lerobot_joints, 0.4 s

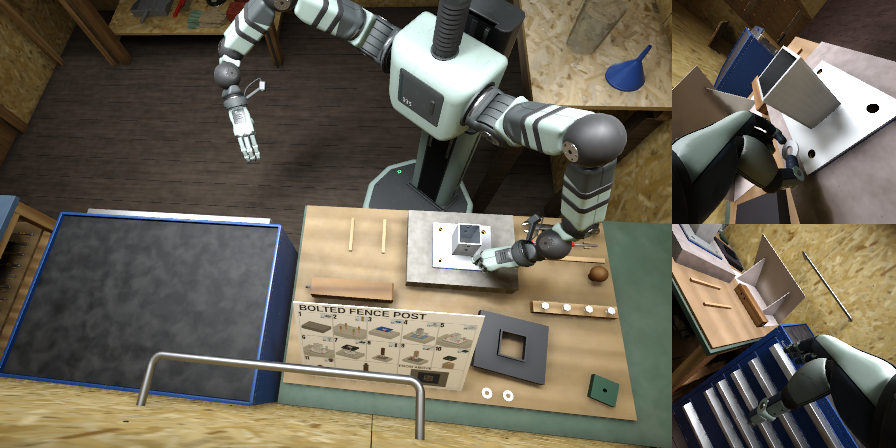R joints 141 24 -29 93 -65 -27 -57, 507 -284 214, 13 23 -96, 49 83 26, 81, tips 13 -10 103, 18 89 104, 3 90 105, -11 90 102. L joints 157 33 -64 126 -47 -23 -95, 293 405 112, 0 0 -100, -74 67 0, 11, tips 14 -22 91, 15 -55 92, 5 -37 56, -9 -35 49. Torso joints 707. Base. Camera 725 400 1136, -21 -33 -92, -71 70 -9
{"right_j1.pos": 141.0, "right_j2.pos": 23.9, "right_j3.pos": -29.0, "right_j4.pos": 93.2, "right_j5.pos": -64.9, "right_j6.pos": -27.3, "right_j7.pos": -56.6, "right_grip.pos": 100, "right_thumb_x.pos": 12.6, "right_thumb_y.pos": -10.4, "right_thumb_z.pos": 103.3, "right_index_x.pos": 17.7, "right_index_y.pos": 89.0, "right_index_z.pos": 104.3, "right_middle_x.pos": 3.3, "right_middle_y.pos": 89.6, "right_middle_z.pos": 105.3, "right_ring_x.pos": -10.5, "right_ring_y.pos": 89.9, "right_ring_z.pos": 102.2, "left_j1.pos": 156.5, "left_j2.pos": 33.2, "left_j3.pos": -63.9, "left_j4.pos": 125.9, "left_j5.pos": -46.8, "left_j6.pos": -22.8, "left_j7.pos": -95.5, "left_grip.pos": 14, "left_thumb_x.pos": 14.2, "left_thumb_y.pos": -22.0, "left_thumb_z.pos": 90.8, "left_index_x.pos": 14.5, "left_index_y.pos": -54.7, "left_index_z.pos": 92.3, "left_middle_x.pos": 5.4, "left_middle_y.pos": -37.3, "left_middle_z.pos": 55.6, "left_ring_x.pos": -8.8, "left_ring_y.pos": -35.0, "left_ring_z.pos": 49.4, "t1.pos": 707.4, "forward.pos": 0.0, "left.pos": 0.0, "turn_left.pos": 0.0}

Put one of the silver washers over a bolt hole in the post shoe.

{"right_j1.pos": 141.0, "right_j2.pos": 23.8, "right_j3.pos": -29.0, "right_j4.pos": 93.3, "right_j5.pos": -64.9, "right_j6.pos": -27.3, "right_j7.pos": -56.6, "right_grip.pos": 100, "right_thumb_x.pos": 12.5, "right_thumb_y.pos": -10.3, "right_thumb_z.pos": 103.3, "right_index_x.pos": 17.8, "right_index_y.pos": 89.0, "right_index_z.pos": 104.3, "right_middle_x.pos": 3.3, "right_middle_y.pos": 89.6, "right_middle_z.pos": 105.3, "right_ring_x.pos": -10.6, "right_ring_y.pos": 89.9, "right_ring_z.pos": 102.2, "left_j1.pos": 149.5, "left_j2.pos": 35.5, "left_j3.pos": -63.6, "left_j4.pos": 125.8, "left_j5.pos": -50.7, "left_j6.pos": -19.3, "left_j7.pos": -98.6, "left_grip.pos": 0, "left_thumb_x.pos": 14.1, "left_thumb_y.pos": -25.8, "left_thumb_z.pos": 88.9, "left_index_x.pos": 15.5, "left_index_y.pos": -48.7, "left_index_z.pos": 89.9, "left_middle_x.pos": 5.4, "left_middle_y.pos": -37.2, "left_middle_z.pos": 54.6, "left_ring_x.pos": -8.8, "left_ring_y.pos": -35.7, "left_ring_z.pos": 48.4, "t1.pos": 707.4, "forward.pos": 0.0, "left.pos": -0.1, "turn_left.pos": 0.0}
